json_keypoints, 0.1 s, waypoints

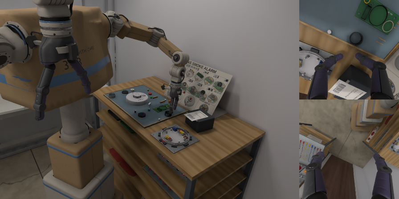R 291 -287 464, 0 0 -100, 0 100 0, 126, tips 0 -74 146, 0 74 147. L 305 480 71, 0 0 -100, -2 100 0, 31, tips 0 24 146, 0 -24 147. Base. Camera 657 -623 707, -37 81 -45, 90 44 5
{"right": {"points": [290.8, -286.8, 584.4, 290.4, -359.7, 464.3, 290.7, -213.6, 464.4], "thumb": [0.0, -74.4, 146.1], "index": [0.0, 73.7, 146.7]}, "left": {"points": [304.9, 479.5, 191.0, 304.9, 505.6, 71.1, 305.6, 454.2, 70.9], "thumb": [0.0, 24.4, 146.0], "index": [0.0, -23.5, 146.5]}, "base": [0.0, 0.0, 0.000]}

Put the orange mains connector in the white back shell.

{"right": {"points": [290.7, -287.4, 584.2, 290.5, -360.2, 464.1, 290.8, -214.1, 464.3], "index": [0.0, 73.6, 146.8]}, "left": {"points": [266.8, 557.1, 192.7, 257.9, 582.0, 72.7, 275.7, 532.5, 72.6], "index": [0.0, -23.5, 147.1]}, "base": [0.3, -0.8, 0.001]}
